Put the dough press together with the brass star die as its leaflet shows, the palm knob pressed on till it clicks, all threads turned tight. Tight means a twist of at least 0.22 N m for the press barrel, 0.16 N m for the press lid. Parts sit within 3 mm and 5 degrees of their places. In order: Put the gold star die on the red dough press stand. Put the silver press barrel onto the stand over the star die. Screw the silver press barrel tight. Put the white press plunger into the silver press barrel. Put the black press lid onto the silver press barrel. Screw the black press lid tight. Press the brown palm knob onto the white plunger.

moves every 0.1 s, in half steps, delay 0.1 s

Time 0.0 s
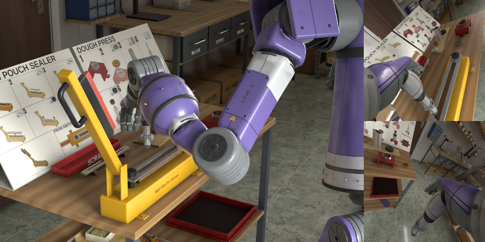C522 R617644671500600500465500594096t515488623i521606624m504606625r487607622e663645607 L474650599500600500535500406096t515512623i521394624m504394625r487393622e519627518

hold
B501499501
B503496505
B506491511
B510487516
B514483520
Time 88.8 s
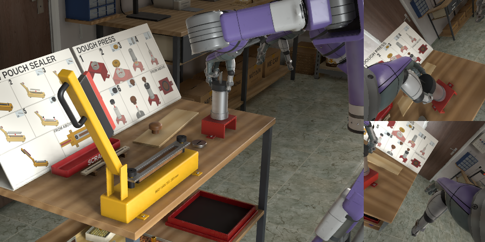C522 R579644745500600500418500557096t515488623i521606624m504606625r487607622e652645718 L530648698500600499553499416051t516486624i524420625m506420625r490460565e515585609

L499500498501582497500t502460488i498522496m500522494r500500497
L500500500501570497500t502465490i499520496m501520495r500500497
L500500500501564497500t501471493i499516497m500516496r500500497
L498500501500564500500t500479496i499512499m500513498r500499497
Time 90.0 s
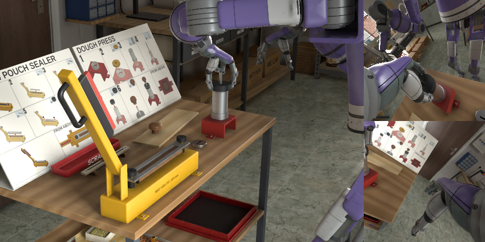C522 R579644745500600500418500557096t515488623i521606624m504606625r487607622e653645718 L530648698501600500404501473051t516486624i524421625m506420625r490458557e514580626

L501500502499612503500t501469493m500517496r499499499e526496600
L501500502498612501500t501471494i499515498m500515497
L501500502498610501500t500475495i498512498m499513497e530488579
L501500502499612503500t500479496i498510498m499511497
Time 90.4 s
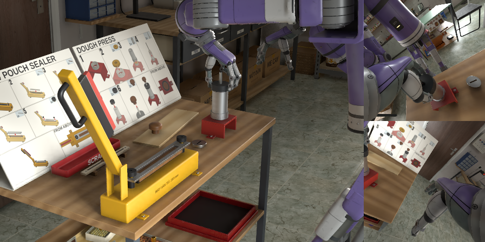C522 R579644745500600500418500557096t515488623i521606624m504606625r487607622e653645718 L530648698501600501415500552050t516486625i525422625m507421626r489457556e519580645

L501500502499604503500t499488499i499506500m500506499
L501500502499586503500t499499500i501501500m501501500e515484533
L501500502499564503500t499500500i501500500m501499500
L501500502499532503500t499501500i500499500m500499500
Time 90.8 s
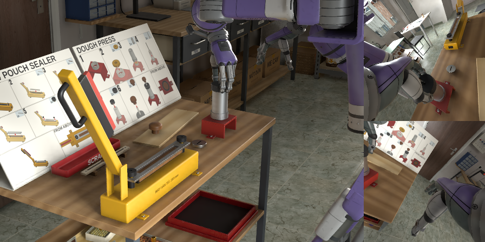C522 R579644745500600500418500557096t515488623i521606624m504606625r487607622e653645718 L530648698501600500473500596052t517488625i524420626m507420626r489457556e523577655

Lt499501500i500498500m500498500
Lt499502500i500498500m500498500
Lt499506500i499494500m500494500r500502503
L498500501500486500500t499504500i499496500m500496500r500501505
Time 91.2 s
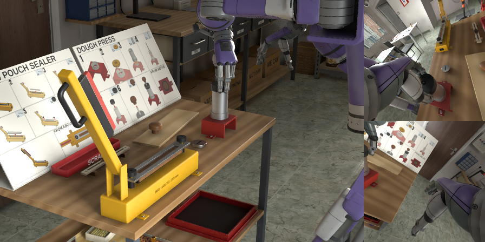C522 R579644745500600500418500557096t515488623i521606624m504606625r487607622e653645718 L531648698500600500487500599057t516490625i525418626m507418626r489457556e524576657

L498500501500458500500t499502500r501501505
L497500499501430502500t500499500r501501506e491510480
L497500499501408502500
L497498499502396499500r500501504e477512451
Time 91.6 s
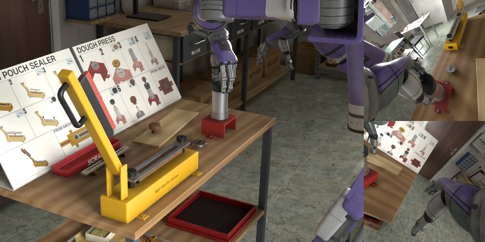C522 R579644745500600500418500557096t515488623i521606624m504606625r487607622e653645718 L530648698499600500458500591064t515493625i524414626m507414626r490459562e523578655

L499500498502394499500
L500500500502390499500e471506423
L499500498502388499500m499500500
L499498498502388499500e476498401
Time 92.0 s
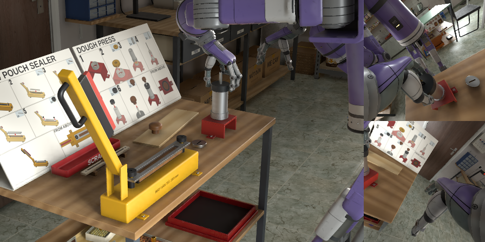C522 R579644745500600500418500557096t515488623i521606624m504606625r487607622e653645718 L530648698499600500406499534064t515492625i524414626m507414626r490460566e518580642

L499500498502392499500
L500500500502392499500e490488401
L502500499502390499500
L502498499503402501500e498464428
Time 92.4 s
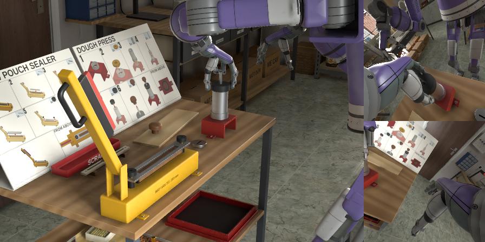C522 R579644745500600500418500557096t515488623i521606624m504606625r487607622e653645718 L530648698499600499412499452064t515492625i524414626m506414626r490460566e514579621

L502500499504422500500
L502500499504438498500e500458476
L502500499502444499500e501462488
L502498499500444500500e501488484
